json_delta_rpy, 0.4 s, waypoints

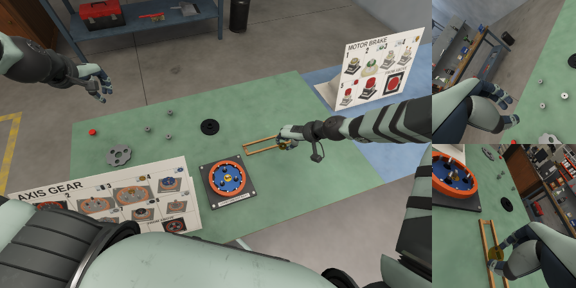R 511 -154 103, 1 0 -100, 39 92 0, 14, tips 14 21 104, 12 56 105, 5 38 52, -8 36 47. L 419 382 338, 0 0 -100, -99 -17 0, 18, tips 12 -23 105, 20 -54 105, 5 -54 105, -8 -34 55. Base. Head 12 60. Camera 119 15 717, 49 10 -87, 21 -98 0

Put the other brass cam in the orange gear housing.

{"right": {"position": {"x": -97.6, "y": 124.0, "z": -0.5}, "rotation": {"roll": 0.2, "pitch": 0.1, "yaw": -5.1}, "grip": 0.00, "thumb": {"thumb_x": 0.8, "thumb_y": 10.0, "thumb_z": -2.1}, "index": {"index_x": 1.3, "index_y": -10.0, "index_z": -2.4}, "middle": {"middle_x": 0.0, "middle_y": 0.1, "middle_z": 0.0}, "ring": {"ring_x": 0.0, "ring_y": 0.0, "ring_z": -0.1}}, "left": {"position": {"x": 0.1, "y": 0.3, "z": -0.1}, "rotation": {"roll": 0.0, "pitch": -0.1, "yaw": 0.0}, "grip": 0.23, "thumb": {"thumb_x": 0.1, "thumb_y": 0.2, "thumb_z": 0.0}, "index": {"index_x": 0.0, "index_y": -0.5, "index_z": 0.1}, "middle": {"middle_x": 0.0, "middle_y": -0.1, "middle_z": 0.0}, "ring": {"ring_x": 0.0, "ring_y": -0.2, "ring_z": -0.2}}, "base": {"forward": -0.1, "left": 0.1, "turn_left": 0.0}, "head": {"pan": -0.1, "tilt": 0.0}}
